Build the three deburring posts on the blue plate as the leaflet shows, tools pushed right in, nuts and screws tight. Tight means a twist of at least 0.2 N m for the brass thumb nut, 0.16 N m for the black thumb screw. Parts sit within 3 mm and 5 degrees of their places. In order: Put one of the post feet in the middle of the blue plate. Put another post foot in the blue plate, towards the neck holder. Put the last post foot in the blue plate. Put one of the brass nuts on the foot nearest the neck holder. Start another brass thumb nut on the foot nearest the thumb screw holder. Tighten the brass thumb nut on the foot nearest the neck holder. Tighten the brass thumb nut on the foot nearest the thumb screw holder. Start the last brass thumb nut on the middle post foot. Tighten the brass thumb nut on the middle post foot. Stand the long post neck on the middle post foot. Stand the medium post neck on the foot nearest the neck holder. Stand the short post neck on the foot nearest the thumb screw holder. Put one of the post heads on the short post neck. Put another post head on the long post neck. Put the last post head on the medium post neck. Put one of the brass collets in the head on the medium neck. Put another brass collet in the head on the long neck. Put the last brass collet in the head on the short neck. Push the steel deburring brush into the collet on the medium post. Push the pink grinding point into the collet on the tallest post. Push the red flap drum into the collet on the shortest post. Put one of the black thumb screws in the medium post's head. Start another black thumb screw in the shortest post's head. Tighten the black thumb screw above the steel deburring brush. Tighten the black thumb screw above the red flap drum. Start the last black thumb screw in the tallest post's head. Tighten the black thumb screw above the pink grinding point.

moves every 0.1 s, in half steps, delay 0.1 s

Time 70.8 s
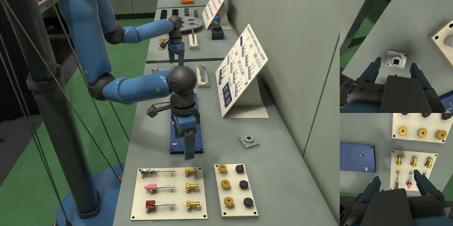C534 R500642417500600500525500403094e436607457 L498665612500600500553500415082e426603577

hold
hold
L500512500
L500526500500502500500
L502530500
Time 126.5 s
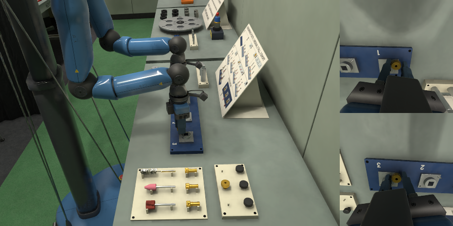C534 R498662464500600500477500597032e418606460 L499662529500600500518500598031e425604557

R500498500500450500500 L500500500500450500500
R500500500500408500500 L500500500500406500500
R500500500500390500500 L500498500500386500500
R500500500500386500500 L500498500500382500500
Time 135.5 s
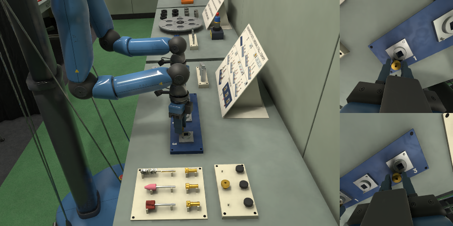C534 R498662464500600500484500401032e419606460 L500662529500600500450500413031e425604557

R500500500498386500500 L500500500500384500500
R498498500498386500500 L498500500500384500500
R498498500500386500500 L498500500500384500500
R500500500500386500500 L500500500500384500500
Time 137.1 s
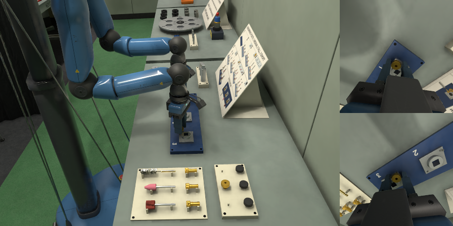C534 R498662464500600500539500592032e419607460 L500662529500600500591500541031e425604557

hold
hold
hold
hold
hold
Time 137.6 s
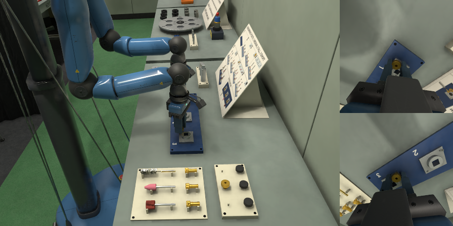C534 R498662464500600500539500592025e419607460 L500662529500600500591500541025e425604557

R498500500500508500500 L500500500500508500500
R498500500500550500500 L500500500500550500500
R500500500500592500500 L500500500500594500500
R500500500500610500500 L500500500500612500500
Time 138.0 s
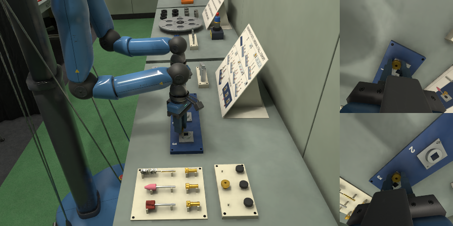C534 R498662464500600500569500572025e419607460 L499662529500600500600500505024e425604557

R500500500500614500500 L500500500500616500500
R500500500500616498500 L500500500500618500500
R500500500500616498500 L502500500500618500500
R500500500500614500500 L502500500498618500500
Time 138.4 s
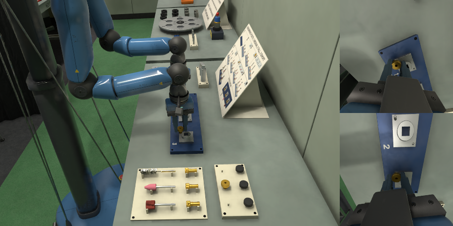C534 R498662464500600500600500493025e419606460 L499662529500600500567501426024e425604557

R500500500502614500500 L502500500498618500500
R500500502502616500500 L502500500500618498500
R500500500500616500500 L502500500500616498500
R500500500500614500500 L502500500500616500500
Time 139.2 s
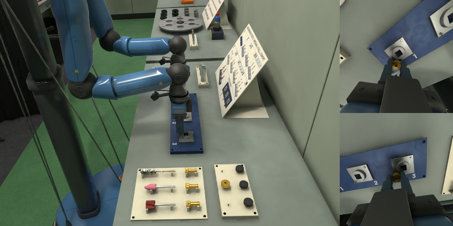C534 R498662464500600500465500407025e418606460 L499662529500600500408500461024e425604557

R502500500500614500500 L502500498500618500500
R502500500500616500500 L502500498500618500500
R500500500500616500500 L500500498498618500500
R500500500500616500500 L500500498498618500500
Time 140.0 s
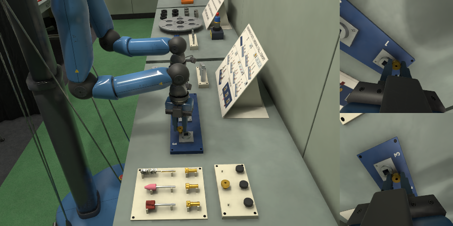C534 R498662464500600500414500551024e419607460 L500662529499600500474500597024e425604557

R500500500500608500500 L502500500500526500500
R500500500500568500500 L500500498
R500500500500524500500
hold
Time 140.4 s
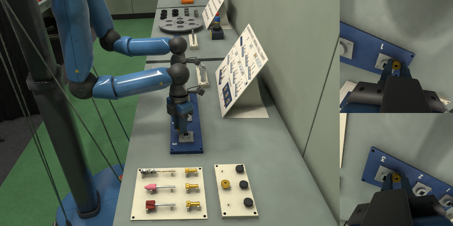C534 R498662464500600500441500581025e419606460 L500662529500600500479500598024e425604557

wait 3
R500502500
hold
hold
L500500498500522500500
L500500498500540500500
L500500500500530500500
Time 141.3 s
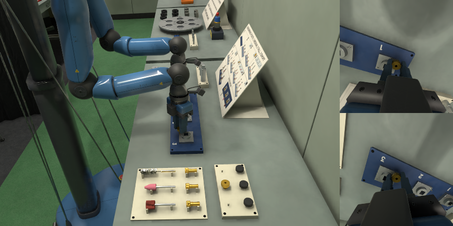C534 R498662464500600500442500581025e419607460 L499662529500600501493499600025e425604557

hold
L500500500498504500500
hold
hold
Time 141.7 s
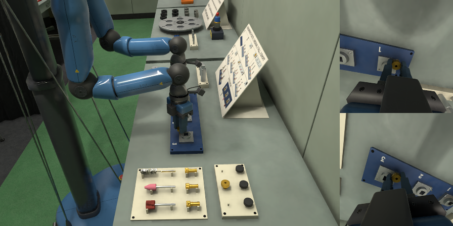C534 R498662464500600500442500581025e419607460 L500662529500600500498500600025e425604557

L500500500500516500500
L500500498500530500500
L500500500500522500500
hold
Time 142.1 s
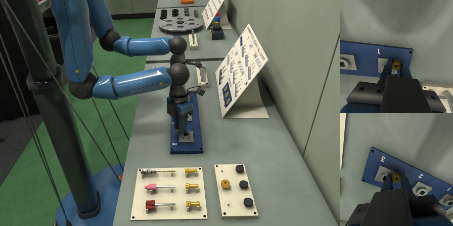C534 R498662464500600500442500581025e419607460 L499662529500600500512500599025e425604557

hold
R500502500500502500519 L500500500500500500511
hold
hold
hold
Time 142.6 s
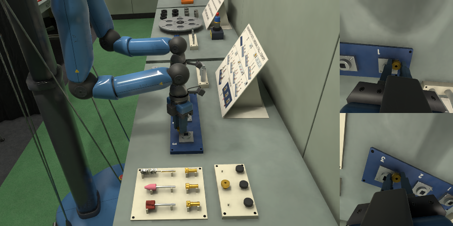C534 R498662464500600500442500582026e419607460 L499662529500600500512500599025e425604557

hold
hold
R498498500 L500496500
R498488498 L500486500
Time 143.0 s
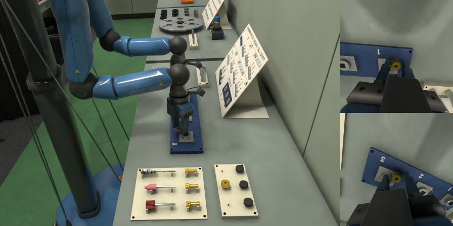C534 R498662464500600500442500582044e419606460 L500662529499600500512500599036e425604557

R502476496500496500500 L500478500500498498500
R508474483500482500500 L500480504500490500500
R516474468500464500500 L501486508500478500500
R526476448500442500500 L506488513500460500500
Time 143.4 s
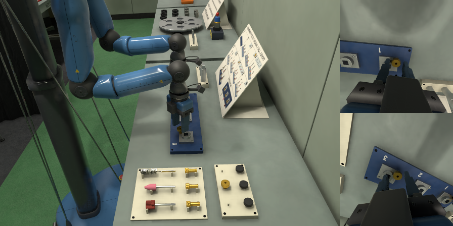C534 R499657462500600500435500576044e421607461 L500658530500600500506500600036e425604557

R536476431500426500500 L504492520500446500500
R537480423500418500500 L507492521500440500500
R539482421498414500500 L505494524500436500500
R539486421498412500500 L505492524500436500500
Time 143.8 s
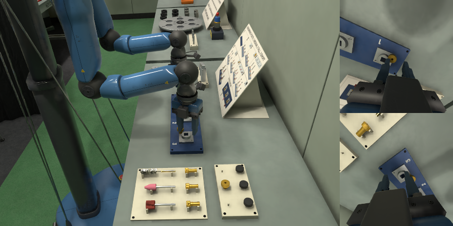C534 R507653447500600501404500529044e431607461 L501656534500600500466500594036e425604559

R539492421498412500500 L505494524500436502500
R539496421500412500500 L505496524500434502500
R539498421500412500500 L505496524502434500500
R539502421498414498500 L505496524502436500500
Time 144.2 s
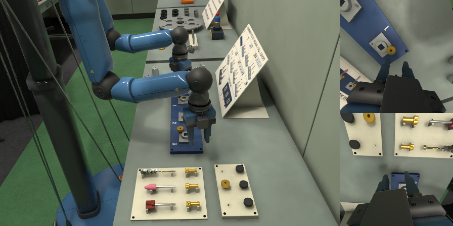C534 R516651427500600501410500455044e444606455 L502655540500600500421500561036e425604560

R539506421498414498500 L507496523500436500500
R539508421498412500500 L507498523500434500500
R539510421498412500500 L505498524500434500500
R537516425500418500500 L505498522500436500500
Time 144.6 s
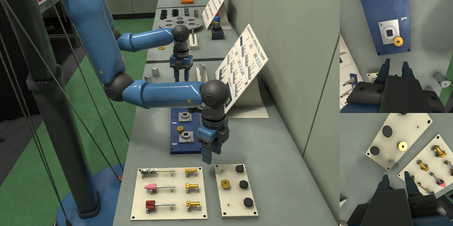C534 R524653411500600500449500414044e455602447 L503655545500600500402500521036e426604561

R534522431500426498500 L505500524500436500500
R522526453498446498500 L505500524500434500500
R513526474498470500500 L505498524500434500500
R505520489498486500500 L505498524502436500500
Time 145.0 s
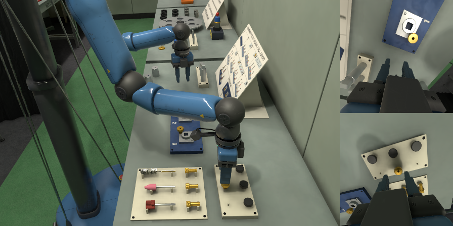C534 R530658398500600500495500400044e463599440 L505655549500600500404500471036e426604562

R502510498 L505498524502436500500
R498506502 L505498526500436500500
R498504502 L505496524500436500500
L505496524500434500500
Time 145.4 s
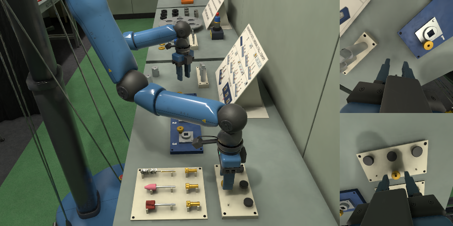C534 R530660398500600500499500400044e463598440 L506654555500600500429500429036e427604563

L505496524500434500500
L505496524500434500500
L505496524500436500500
L505496522500440500500
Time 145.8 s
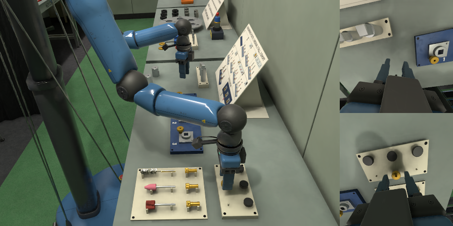C534 R530661398500600500499500400044e463599440 L507653560500600500473500404036e428604564

L504496520500446500500
R500500500 L504496516500458500500
L501496510500472500500
hold
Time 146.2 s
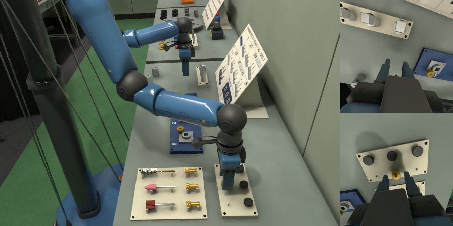C534 R530661398500600500498500400044e463599440 L508653564500600500509500400036e428604565

hold
L500500500500500500500
hold
R500500500
R500506500
R500514500
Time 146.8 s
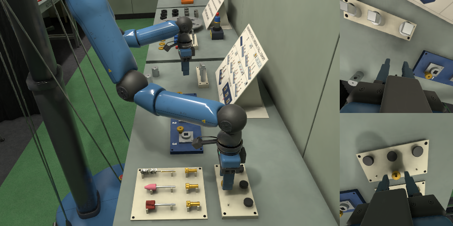C534 R530661398500600500498500400044e463598440 L508652564500600500512500401036e428604565

R498516500
R498514502
R498510502
R500502500
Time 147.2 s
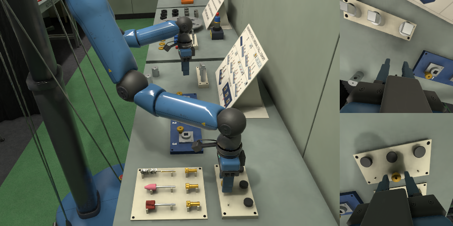C534 R530665398500600500498500400044e463598440 L508652564500600500512500401036e428604565

hold
hold
R500500500500500500460
R500500500500500500460
R500500500500500500460
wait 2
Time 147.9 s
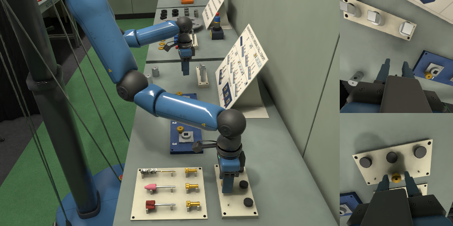C534 R530665398500600500498500400036e463598440 L508652564500600500512500401036e428604565

R500498500500500500471
R498496500
R498484500
R498472504500496500500
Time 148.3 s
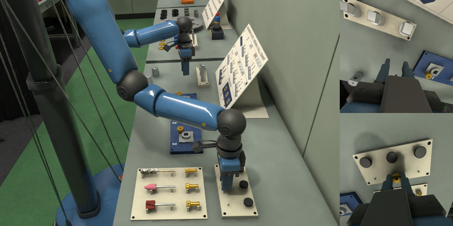C534 R530664398500600500499500400025e463599440 L508652564500600500512500401036e428604565

R493464523500476500500
R484462548500454500500
R476466569500432500500
R472472586502416500500
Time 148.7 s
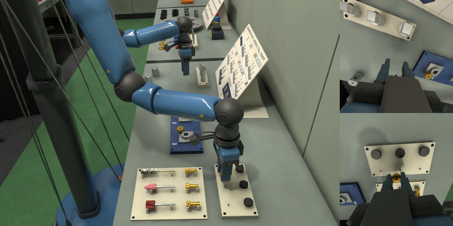C534 R528656405500600499523499403025e457602446 L508652564500600500512500401036e429604565

R471478592502410500500
R471484592500410500500
R471488592500410502500
R469492590500410502500
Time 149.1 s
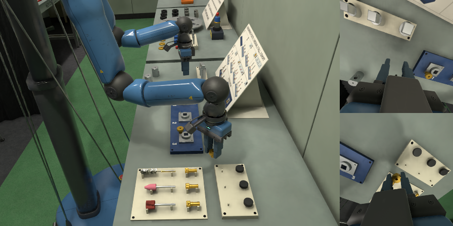C534 R522652425500600499579499439025e447605455 L508652564500600500512500401036e429604565

R469496590502408500500
R471498592502408500500
R471500592500410500500
R471500590500410500500
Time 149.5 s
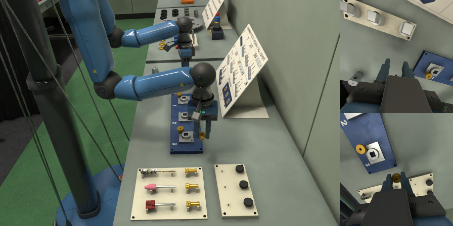C534 R515651445500600499600500504025e437607460 L508652564500600500512500401036e429604565

R471500592502410500500
R471502592502410502500
R471504590500410502500
R471504590502410500500
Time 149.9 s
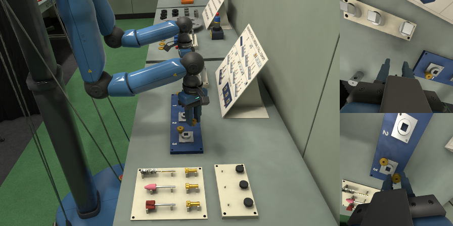C534 R509651465500600499574500567025e430607461 L508652564500600500512500401036e429604565

R471506592502410500500
R471508592502410500500
R472512588502414502500
R473514580502422502500
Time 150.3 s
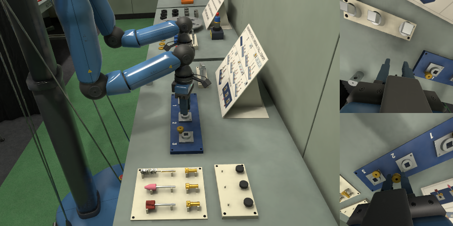C534 R502653485500600500514500599025e428607460 L508652564500600500512500401036e429604565

R481520559502442500500
R490524535500464500500
R496518517500484500500
R498510504
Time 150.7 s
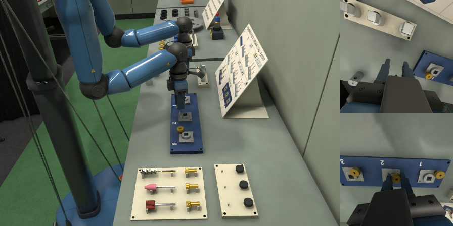C534 R499657497500600499475501597025e428607460 L508652564500600500512500401036e428604565

R500506500
R500504500
R500502500
hold
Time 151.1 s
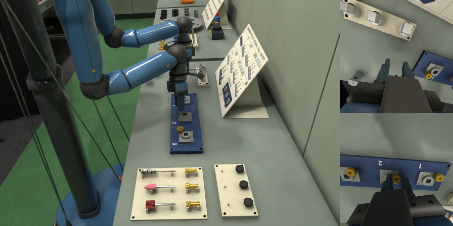C534 R499658497500600500476500597025e428607460 L508652564500600500512500401036e428604565

hold
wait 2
R500502500
R500504500
R498504500
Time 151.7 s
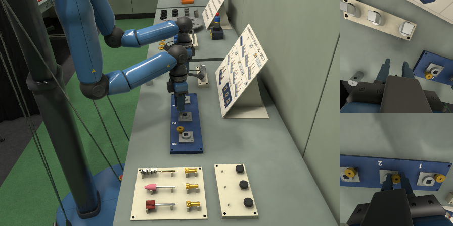C534 R499659497500600500476500597025e428607460 L508652564500600500512500401036e428604565

R498504500
R500506500
R500506500
hold
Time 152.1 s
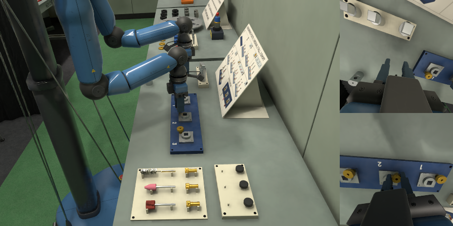C534 R499660497500600500476500597025e428607460 L508652564500600500512500401036e428604565

hold
hold
R500504500
R500508500500508500500
R500504498500550500500
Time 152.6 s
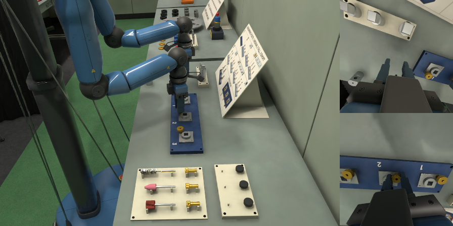C534 R499661497500600500478500598025e428607460 L508652564500600500512500401036e428604565

R500502500500594500500
R500502500500614500500
R500502500500616500500
R500500498500618500500
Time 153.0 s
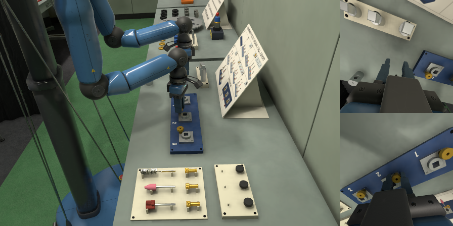C534 R499661497500600500554500584025e428607460 L508652564500600500512500401036e428604565

R500500498500618500500
R500500498500616500500
R500500498500616500500
R500500498500618500500
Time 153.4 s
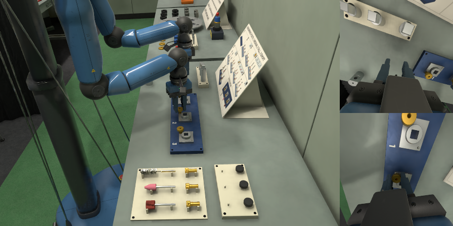C534 R499661497500600500599500511025e428607460 L508652564500600500512500401036e428604565

R500500498500618500500
R500500498500618500500
R500500498500616500500
R500500498500616500500
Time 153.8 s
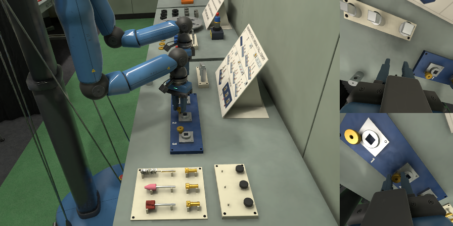C534 R499661497500600500571500429025e428607460 L508652564500600500512500401036e428604565

R500500498500618500500
R500500498500618500500
R500500498500618500500
R498500498500618500500
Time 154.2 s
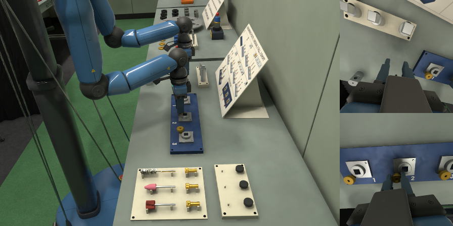C534 R499661497500600500489500401025e428607460 L508652564500600500512500401036e428604565

R498500500500616500500
R498500500500616500500
R500500500500618500500
R500500500500618500500
